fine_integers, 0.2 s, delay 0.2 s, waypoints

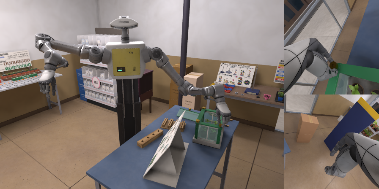R 520 -453 440, 0 0 -100, 98 -21 0, 21, tips 14 24 134, 17 77 136, 7 47 80, -11 43 71. L 554 608 183, -1 2 -100, -99 -14 1, 8, tips 16 -33 134, 17 -68 135, 7 -47 75, -10 -44 66. Base. Camera 1613 0 851, -93 7 -37, 9 100 -2
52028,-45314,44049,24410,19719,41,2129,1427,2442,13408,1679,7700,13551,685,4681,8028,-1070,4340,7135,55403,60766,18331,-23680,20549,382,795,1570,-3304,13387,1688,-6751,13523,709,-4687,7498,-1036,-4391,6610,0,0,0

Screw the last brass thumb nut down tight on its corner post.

52135,-45339,43993,24569,19593,54,2113,1387,2409,13413,1656,7826,13550,672,4690,8013,-1072,4340,7144,55299,60782,18448,-18847,25198,179,0,1821,-5331,12736,1988,-4854,12824,692,-4685,7269,-1036,-4391,6310,14,6,-7
